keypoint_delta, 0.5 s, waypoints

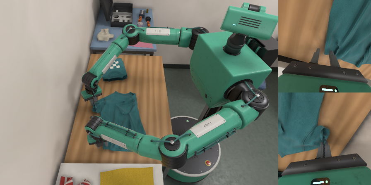R -245 957 714, -7 100 -2, -82 -6 -57, 3. L -151 965 438, 6 100 1, 97 -6 24, 33. Base. Camera 999, 4 76 65, 100 -5 0

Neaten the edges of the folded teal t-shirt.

R499500500498500498505501502 L503518501488500497513498503 B500500500
